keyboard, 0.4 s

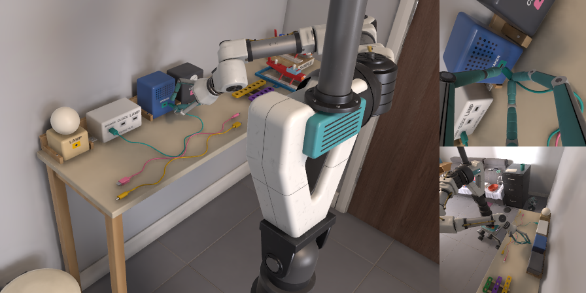R -79 773 1289, -56 67 49, 51 74 -43, 15, tips 0 -29 199, 6 2 198, -6 2 198. Base. Camera 831, 5 58 81, 100 -8 0

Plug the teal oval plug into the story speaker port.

> a7 f5 w3 x15
